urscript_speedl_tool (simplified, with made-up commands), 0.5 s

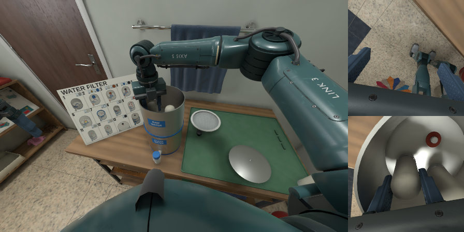R -87 319 365, 0 100 0, 95 0 33, 41. L -439 261 181, 0 100 1, 95 0 31, 110. Base. Head -8 45. Camera 565, 0 70 71, 100 0 0

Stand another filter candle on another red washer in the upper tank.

right: speedl(in_tool([-0.002, 0.000, 0.001, 0.00, 0.01, 2.22]), a=5)
right: rq_move(181)
left: speedl(in_tool([0.000, 0.000, 0.000, 0.00, 0.00, 0.00]), a=5)
left: rq_move(0)
set_base([0.000, 0.000, 0.000])
set_head([0.00, 0.00])
